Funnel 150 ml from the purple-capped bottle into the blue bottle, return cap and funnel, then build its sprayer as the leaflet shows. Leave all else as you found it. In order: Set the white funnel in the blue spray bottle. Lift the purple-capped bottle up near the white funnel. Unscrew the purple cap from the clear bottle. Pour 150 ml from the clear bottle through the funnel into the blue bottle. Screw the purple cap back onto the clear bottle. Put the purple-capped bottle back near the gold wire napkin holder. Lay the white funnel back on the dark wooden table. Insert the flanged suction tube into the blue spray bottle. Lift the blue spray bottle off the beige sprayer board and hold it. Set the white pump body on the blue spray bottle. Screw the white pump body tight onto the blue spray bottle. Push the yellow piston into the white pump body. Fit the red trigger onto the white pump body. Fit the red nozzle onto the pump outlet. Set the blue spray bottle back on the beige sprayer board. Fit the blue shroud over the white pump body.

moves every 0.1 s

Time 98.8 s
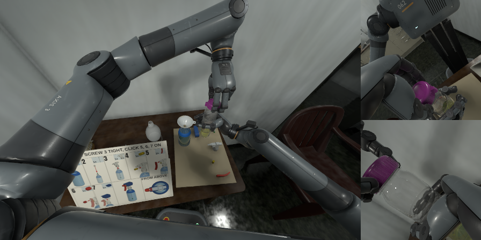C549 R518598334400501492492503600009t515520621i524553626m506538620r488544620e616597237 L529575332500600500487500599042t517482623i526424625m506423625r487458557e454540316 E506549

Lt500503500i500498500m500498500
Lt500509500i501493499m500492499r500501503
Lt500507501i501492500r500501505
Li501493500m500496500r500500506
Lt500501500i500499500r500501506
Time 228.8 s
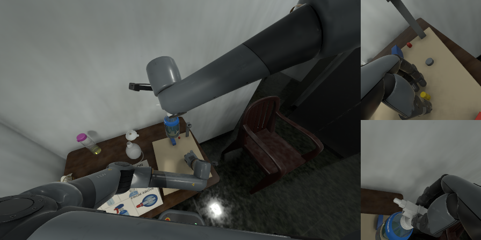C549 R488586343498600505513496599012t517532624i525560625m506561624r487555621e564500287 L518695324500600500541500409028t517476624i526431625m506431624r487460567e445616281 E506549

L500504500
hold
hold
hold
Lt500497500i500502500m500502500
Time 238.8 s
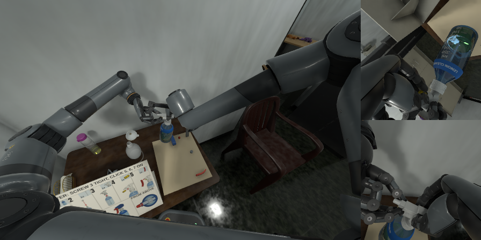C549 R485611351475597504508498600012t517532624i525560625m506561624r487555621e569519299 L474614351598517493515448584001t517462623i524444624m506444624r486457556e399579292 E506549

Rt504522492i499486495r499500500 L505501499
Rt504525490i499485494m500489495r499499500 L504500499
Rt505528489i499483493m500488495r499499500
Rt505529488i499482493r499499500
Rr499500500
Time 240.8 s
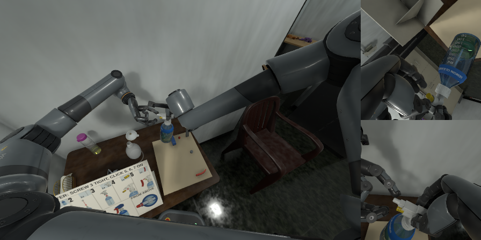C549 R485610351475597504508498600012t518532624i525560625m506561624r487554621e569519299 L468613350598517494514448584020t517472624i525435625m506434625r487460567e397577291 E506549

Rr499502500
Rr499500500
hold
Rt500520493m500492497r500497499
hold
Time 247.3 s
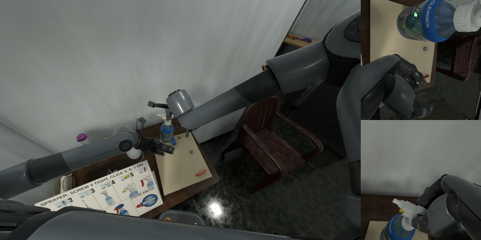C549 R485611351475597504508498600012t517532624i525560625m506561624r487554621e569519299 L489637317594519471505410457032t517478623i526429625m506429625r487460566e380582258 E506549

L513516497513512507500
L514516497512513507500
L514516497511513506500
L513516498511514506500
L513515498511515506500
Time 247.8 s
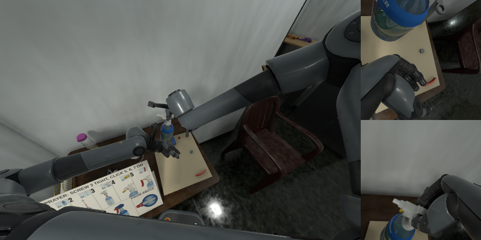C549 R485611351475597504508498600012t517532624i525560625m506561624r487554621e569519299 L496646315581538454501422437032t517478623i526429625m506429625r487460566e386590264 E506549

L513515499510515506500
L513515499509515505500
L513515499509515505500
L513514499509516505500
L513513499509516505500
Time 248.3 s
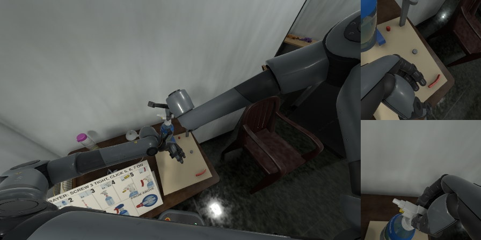C549 R485611351475597504508498600012t517532624i525560625m506561624r487554621e569519299 L502655314561553441487434426032t517478623i526429625m506429625r487460566e394595273 E506549

L512513500508516504500
L512513500508517504500
L512512500508517503500
L512512499508517503500
L512511499507517503500
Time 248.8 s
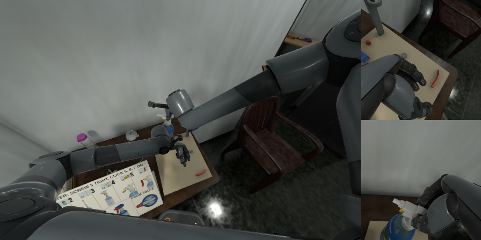C549 R485611351475597504508498600012t517532624i525560625m506561624r487554621e569519299 L508662313537566434467443425032t517478623i526429625m506429625r487460566e402598281 E506549

L512511500507517502500
L511511500507517502500
L511510499507518502500
L511510499507518501500
L511510500507517500500
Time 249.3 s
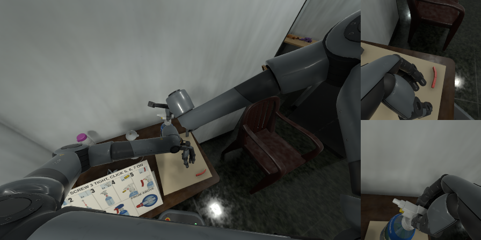C549 R485611351475597504508498600012t517532624i525560625m506561624r487554621e569519299 L513669313513575435444451433032t517478623i526429625m506429625r487460566e412599289 E506549

L510509499507517500500
Rt503520493r500499500 L510508499507518500500
L510509499507518500500e516497512
L510508499507518499500
L510507500506518499500
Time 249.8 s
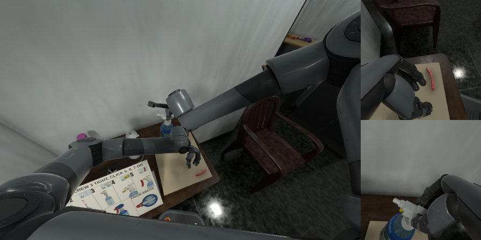C549 R485611351475597504508498600012t518532624i525560625m506561624r487554621e569519299 L517673313492583444424459450032t517478623i526429625m506429625r487460566e421598295 E506549

L509507499506517499500
L509507498506517498500
L509507499506518497500
L509507499506518497500
L509506498506518497500
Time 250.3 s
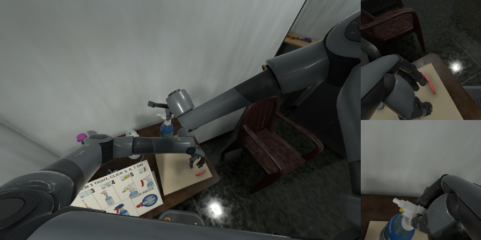C549 R485611351475597504508498600012t518532624i525560625m506561624r487554621e569519299 L522678314479589458409467474032t517478623i526429625m506429625r487460566e429598298 E506549

L508505499506518497500
L507505499506517496500
L508505498506517496500
L507505498506518496500
L507504498505518495500
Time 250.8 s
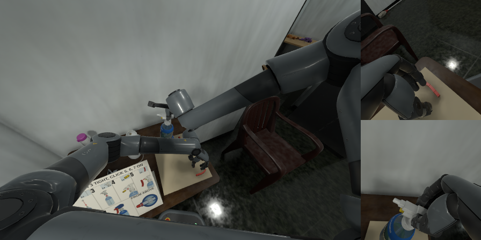C549 R485611351475597504508498600012t518532624i525560625m506561624r487554621e569519299 L526681314475594476403475503032t517478623i526429625m506429625r487460566e435598300 E506549

L507504498505517495500
L507504499505517495500
L507504499505517494500
L506503499505517494500
L505502498505517494500
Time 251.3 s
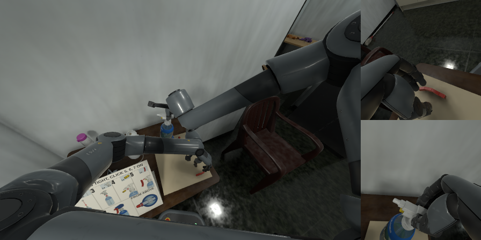C549 R485611351475597504508498600012t518532624i525560625m506561624r487554621e569519299 L529683314480598493407484532032t517478623i526429625m506429625r487460566e439598300 E506549

L506502498505517493500e506497503
L506502498504517493500
L506502499503517493500
L507501499502518493500
L508501499501518494500
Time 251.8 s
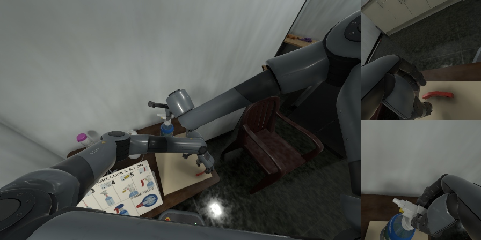C549 R485611351475597504508498600012t518532624i525560625m506561624r487554621e569519299 L533684313493600503420492560032t517478623i526429625m506429625r487460566e443597301 E506549

L509500499499518494500
L508499499498515495500
L504499499498508498500
hold
L500500500
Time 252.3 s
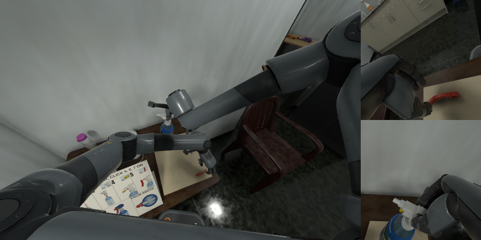C549 R485611351475597504508498600012t518532624i525560625m506561624r487554621e569519299 L536684313499600501432498573032t517478623i526429625m506429625r487460566e449598301 E506549

hold
hold
hold
Rt501520493 L502500500499504499500
L504499499498507498500
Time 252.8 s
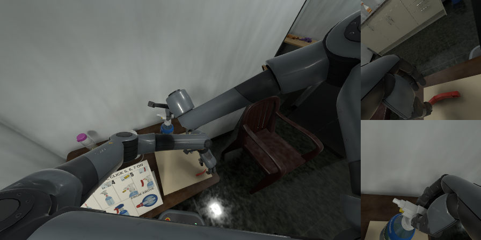C549 R485611351475597504508498600012t517532624i525560625m506561624r487554621e569519299 L537684313500600501434499575032t517478623i526429625m506429625r487460566e450598301 E506549

L504499499499505499500
hold
hold
hold
L498506499
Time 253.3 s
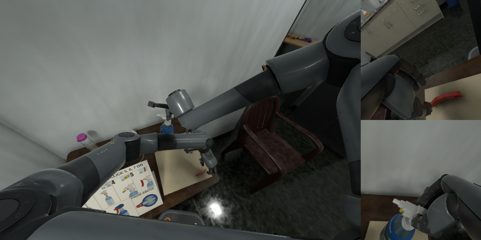C549 R485611351475597504508498600012t517532624i525560625m506561624r487554621e569519299 L537684313500600500437500577032t517478623i526429625m506429625r487460566e452598301 E506549

L498513498
L498519497
L499522497
L499521498
L499517499
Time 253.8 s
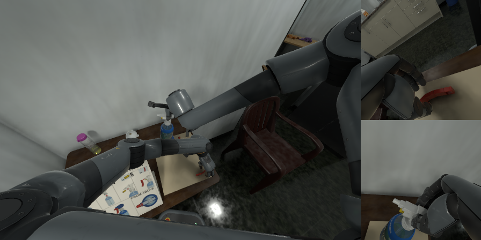C549 R485611351475597504508498600012t517532624i525560625m506561624r487554621e569519299 L536695312500600500436500577032t517478623i526429625m506429625r487460566e456602297 E506549

L499512500
L500508499
hold
hold
L500500500
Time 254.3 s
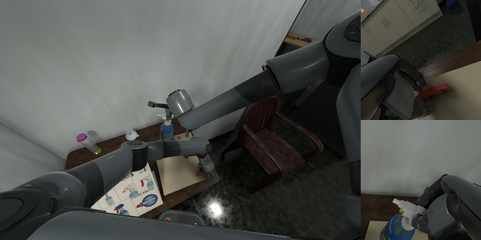C549 R485611351475597504508498600012t517532624i525560625m506561624r487554621e569519299 L536697312500600500436500577032t517478623i526429625m506429625r487460566e459603295 E506549

hold
Lt500497500i500504500m500503500
Lt500495500i499506500m500505500
Lm500505500
Lt500496500i499506500m500505500
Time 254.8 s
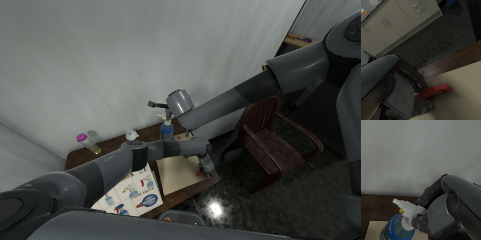C549 R485611351475597504508498600012t517532624i525560625m506561624r487554621e569519299 L536697312500600500436500577023t517474623i525434625m506434625r487460566e459603295 E506549

Lt500497500i499506500m500505500
Lt500497500i499506500m500505500
Lt500497500i499506500m500505500
Lt500496500i499506500m500505500
Lt500496500i499506500m500505500
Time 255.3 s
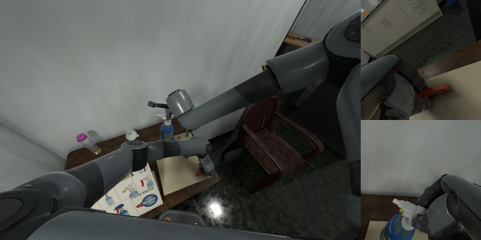C549 R485611351475597504508498600012t517532624i525560625m506561624r487554621e569519299 L536697312500600500436500577010t517469623i524443625m506441625r487460566e459603295 E506549

Lt500496500i499506499m500505500
Lt500496500m500505500
Lt500496500m500506499
Lt501490497i500506498m500504498r500500499
Lt503479492i499512495m500508495r500500497
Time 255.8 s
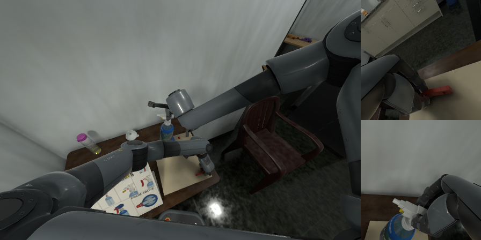C549 R485611351475597504508498600012t517532624i525560625m506561624r487554621e569519299 L536697312500600500436500577002t517465623i524447625m506447624r487460566e459603295 E506549

Lt504471486i499517492m500511492
Lt504473487r500500497
Lt504472487i498519492m500512493r500500497
Lt504473488m500512494r500500497
Lr500500497
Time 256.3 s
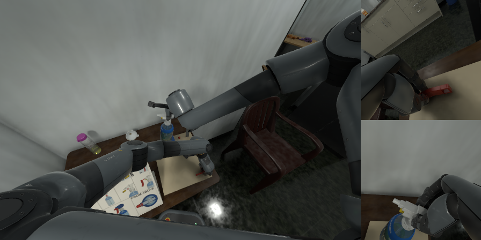C549 R485611351475597504508498600012t517532624i525560625m506561624r487554621e569519299 L536697312500600500436500577000t516464623i524447625m506448623r487460561e459603295 E506549

R500498501
R498493508499499501500 L500496500r500499497
R496485517499497501500 L500491500
R495475526499494502500 L500486500
R496467531499491503500e499487494 L499480498499499501500r500499499e486492510
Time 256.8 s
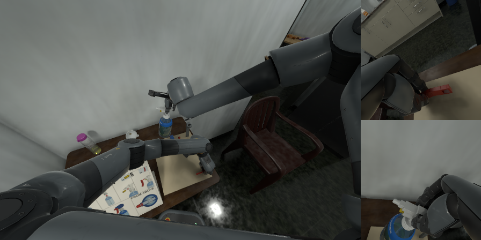C549 R483603359473596500501500600012t517532624i525560625m506561624r487554621e569517298 L536693312500600500436500577000t516464623i524447625m506448624r487459558e456602296 E506549

R500460528499489504500e502483490 L498468490497494503500e477488514
R505457519498487505500e509482487 L497458481494489506500
R513461504498485506500e520485485 L495452476492486507500t505472488m500511494r500499499
R521470489498484506500t503523491i499485494r500499499e530489483 L493450477492485508500
R529485479498484506500t504526490i499484493m500491496r500498499e539497482 L491451480491485508500
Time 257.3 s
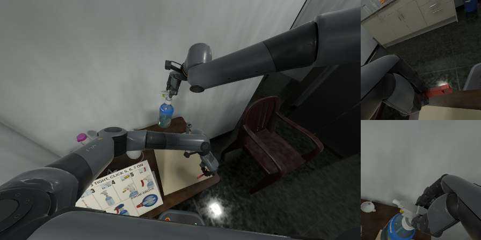C549 R489585363465593489475502597012t517532623i525560625m506561624r487554621e577509291 L533669301490599488421500561000t516464623i524447625m506448624r486457557e441594303 E506549

R534500474497484506500t504529488i499482492m500490496 L489451484491485507500
R536516477497485505500r500497499 L486452487491484507500
R533526482497486504500 L484453490490484507500
R525528489497489503500r500498499 L483454494490484506500
R516523495498493502500 L481455497490484505500
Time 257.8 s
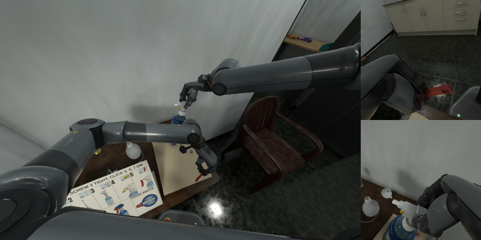C549 R505594353462589476453503588011t517532623i525560625m506561624r487552620e596519285 L525644295486594468407498536000t516464623i524447625m506448624r486457557e425586305 E506549

R508513498r500501500 L480456499490484505500e471479499
R502504499499499501500 L479458501490484505500
Rr500499500 L479459503490484505500
L478462505489485504500
L479464507489485504500
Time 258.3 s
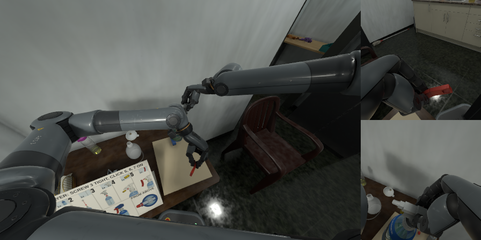C549 R507596353462589475451503587011t517532623i525560625m506561624r487553620e599523286 L514622296491585448400494507000t516464623i524447625m506448624r486457557e409575302 E506549

L479467509488485504500
Rr500501500 L478469511488485504500i498520491
L478471512488485503500
L479473514488486503500
Rr500498499 L480475515488486503500
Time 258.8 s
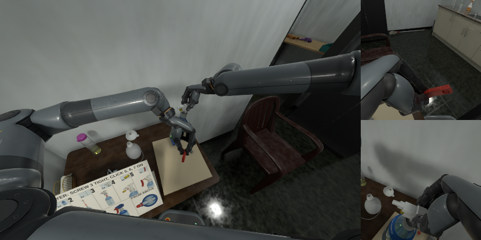C549 R507596353462589475451503587011t516532623i525559625m506561624r487554620e599523286 L503605302503572430403486481000t516464623i524448625m506448624r486457557e397567295 E506549

L481478516488486503500
L482480517487486502500e486486488
L483483517487486502500
L483485519487486503500m500510495
L484488519487487503500
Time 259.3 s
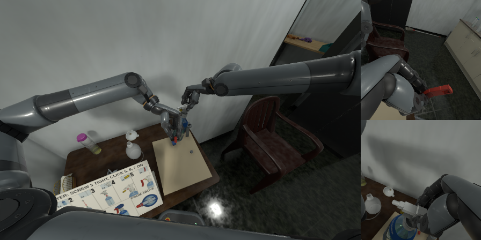C549 R507597353462589475451503587011t517532623i525559625m506561624r487553620e599523286 L494595311521554419412475461000t516464623i524448625m506448624r486457556e390560289 E506549

L485490519486487502500
L487492520486487502500
L488495521486487503500
L489498521486488503500
L490500521486488502500
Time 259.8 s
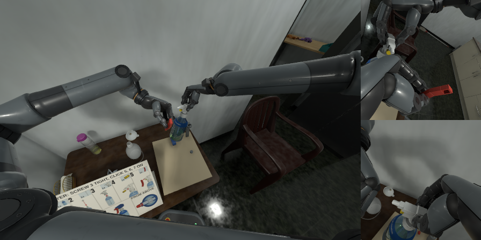C549 R507597353462589475451503587011t517532623i525559625m506561624r487553620e599523286 L488592322539533414424459449000t516464623i524448625m506448624r486457557e388559286 E506549

L492502521486488502500
L494505522486488503500
L496508522486488503500
L497510522486488503500
Rt506529488r499500500 L499514522486488504500e506504507
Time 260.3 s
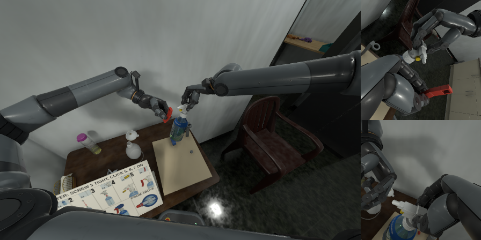C549 R507597353462589475451503587011t517532623i525559625m506561624r487553620e599523286 L485595334557513419438442447000t516464623i524448625m506448624r486457557e389561287 E506549

L501515521486489504500e507504508
L502513517488491503500e506505506
L501510512492493502500e505504505
L501506506496496501500
hold
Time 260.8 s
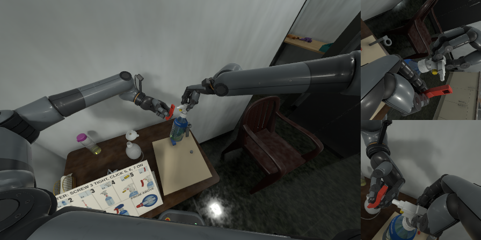C549 R507597353462589475451503587011t517532623i525560625m506561624r487553620e599523286 L486600341567503425447431450000t516464623i524448625m506448624r486457557e392563291 E506549

hold
Lt506472488i498521490
hold
hold
L501501501501499499500
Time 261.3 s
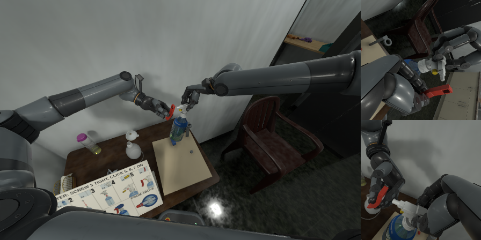C549 R507597353462589475451503587011t517532623i525560625m506561624r487553620e599523286 L486600341567503426447431450000t517464623i524448625m506448624r486457557e392563291 E506549

L504504501501499498500
L506506501501498498500
L508506503501498498500
L508505504
L508504505500499499500
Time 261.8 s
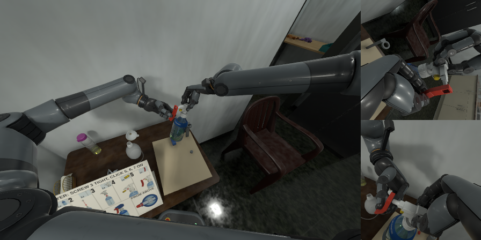C549 R507597353462589475451503587011t517532623i525560625m506561624r487553620e599523286 L490603343568502427446434448000t517464623i524448625m506448624r486457557e393566292 E506549

L506502504m500509495
L504501503
hold
L501500499
hold
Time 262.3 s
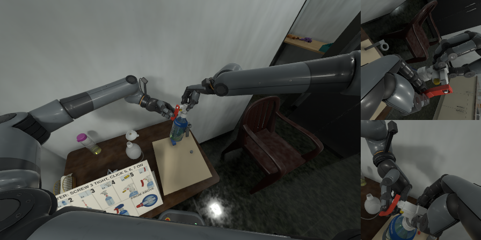C549 R507597353462589475451503587011t517532623i525560625m506561624r487553620e599523286 L492603344569502428446434447000t517464623i524448625m506448624r486457557e395567293 E506549

hold
L500500500
L501501500501500500500
L503501500
L503501501
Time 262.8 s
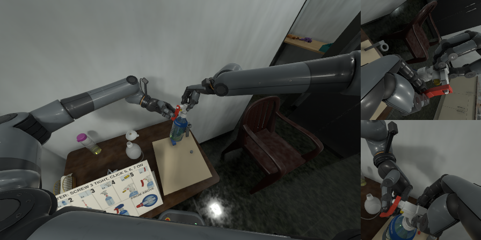C549 R507597353462589475451503587011t517532623i525560625m506561624r487553620e599523286 L492604344569502428446434447000t517464623i524448625m506448624r486457557e395567293 E506549

L504501502
L504502503
Rt504529488m500489496r500501501 L503501502
L502501501
Li498521489m500508496
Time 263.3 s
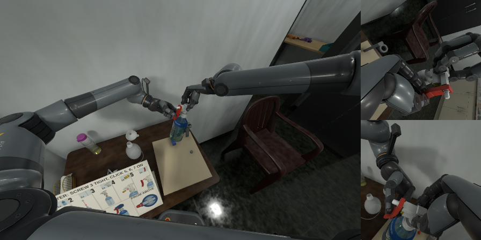C549 R507597353462589475451503587011t517532623i525560625m506561624r487553621e599523286 L494605345569502428446434447000t517464623i524448625m506448624r486457557e396568294 E506549

L501500500
Rr499502500
hold
hold
Rt503528488m500490496r500496498
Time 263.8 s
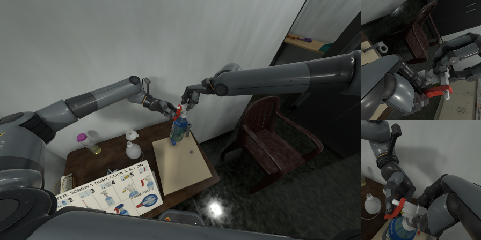C549 R507597353462589475451503587011t517532623i525560625m506561624r487555621e599523286 L494605346569502428446434447000t517464623i524448625m506448624r486457557e397568294 E506549

Lt503484494i499512495m500505498
Rt504529488r500497499 Lt500498500i500501500m500501500
Lt500501500i500499500m500499500
Lt500501500i500499500m500498500
Lt500501499i500497500m500498499
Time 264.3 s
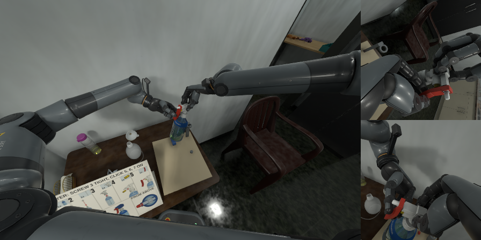C549 R507597353462589475451503587011t517532623i525560625m506561624r487553620e599523286 L494605346569502428446434447004t516466623i524446625m506446625r486457557e397568294 E506549

Lt500502500m500497500
Lt500507500i501489500m500492500r500501503
Lt500506500m500492500r500501505
Lt500503500i501494499r500500506
Lt500499500m500495500r500501506
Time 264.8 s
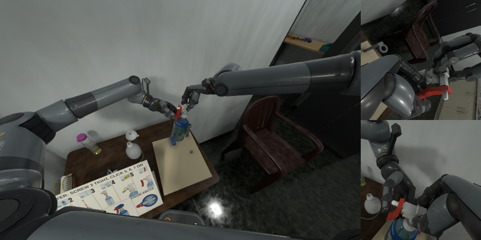C549 R507597353462589475451503587011t516532623i525560625m506561624r487552620e599523286 L494605346569502428446434447018t516472623i525436625m506438624r487458562e397568294 E506549

L497500502m500496501r500501505
L493500507
L490499511r500501502
L488499513
L490500510m500501500
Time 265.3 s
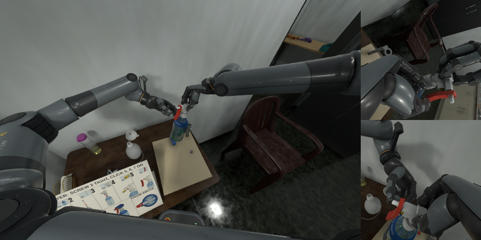C549 R507597353462589475451503587011t516532623i525560625m506561624r487552620e599523286 L489605350569502428447434447018t516470623i525436625m506435625r487460566e398569295 E506549

L496500504500501500500m500502500
hold
L500499499
hold
hold
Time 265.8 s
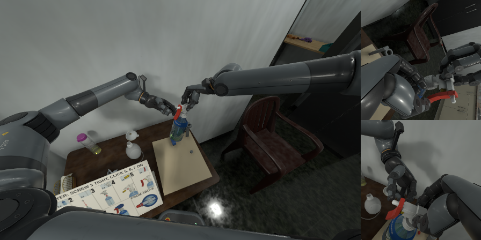C549 R507597353462589475451503587011t516532623i525560625m506561624r487553620e599523286 L489604351568502427446434447017t516470623i525436625m506437625r487460566e398569296 E506549

L500500500
hold
Rt505529488m500489495r500500501
hold
hold
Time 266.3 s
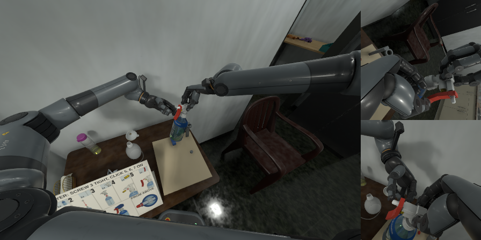C549 R507597353462589475451503587011t517532623i525560625m506561624r487553621e599523286 L489605351568502427446434447017t516470623i525436625m506437625r487460566e398569296 E506549

Rr500503501 L496495501501499499500t500505500i500495500m500495500
L491489502504498498500t500508500i501492500m500491500
L488474502509495496500i501492500
R499497499t504529488m500490496r500498499 L489460503512493494500
R500488499500503500500 L490453510515492493500e484490485
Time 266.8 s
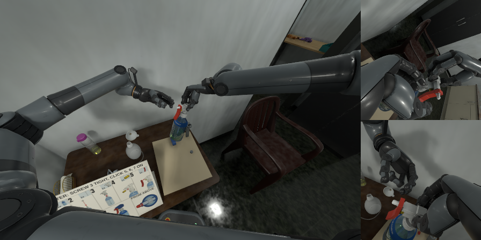C549 R506596353462589475452504587011t517532623i525560625m506561624r487554621e599523285 L484592353575507434447447434033t516478623i526428625m506428625r487460566e393565291 E506549

R501477500500507499500e497481491 L492455520516492493500
R502465502501511499500e495471486 L494464526516492493500
R502458504501515498500 L497474529516492494500
R501462504500517498500 L500488527516492494500
R501472504500517498500 L503500522516493494500
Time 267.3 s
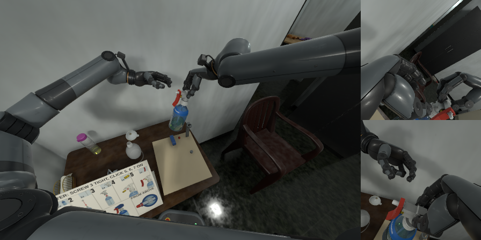C549 R507578355459590486475504597011t516532623i525560625m506561624r487553621e596509279 L483578368584517449453476415034t516478623i526428625m506428625r487460566e391564290 E506549

R501483505500518498500 L505518516516493494500
R500492505500518497500 L508530510516493495500
R500501505500518497500t506529488 L508533504512495496500
R500508505500518498500e488494504 L507527499508496497500
R500514504500518499500e487497508 L504516498504498499500
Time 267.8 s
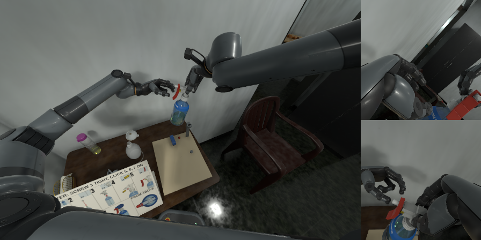C549 R507577358461592499508504600011t517532623i525560625m506561624r487553621e591503277 L486592371590521461461499408034t516478623i526428625m506428625r487460566e394576288 E506549

R499518504501517498500
R499522505501517498500 L500500499
R500525505501518498500 L500501499500500500500
R499525504501518498500
R498525504501517498500e478507517
